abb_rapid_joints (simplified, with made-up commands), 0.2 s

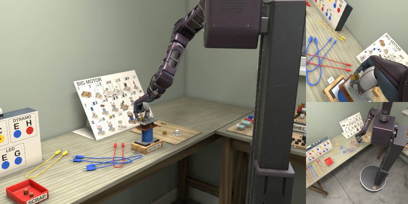R joints 54 56 -116 108 -2 -58 118, 382 -246 148, 0 1 -100, 97 -25 0, 7, tips 13 26 104, 14 53 105, 6 38 53, -9 36 47, -18 35 43. Torso joints 926. Base. Camera 85 1118 599, 17 -95 -26, -98 -18 0
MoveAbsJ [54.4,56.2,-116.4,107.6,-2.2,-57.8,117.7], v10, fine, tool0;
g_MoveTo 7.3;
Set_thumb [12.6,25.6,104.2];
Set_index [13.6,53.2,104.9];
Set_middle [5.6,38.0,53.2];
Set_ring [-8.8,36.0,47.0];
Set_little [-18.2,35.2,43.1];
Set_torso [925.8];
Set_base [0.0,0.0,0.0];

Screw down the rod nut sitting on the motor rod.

MoveAbsJ [52.0,50.8,-111.2,107.2,9.6,-75.7,130.8], v150, fine, tool0;
g_MoveTo 0.0;
Set_thumb [14.7,38.0,100.5];
Set_index [15.0,42.8,101.3];
Set_middle [5.6,38.1,53.2];
Set_ring [-9.0,36.2,46.7];
Set_little [-17.9,35.2,43.1];
Set_base [0.1,0.1,0.0];
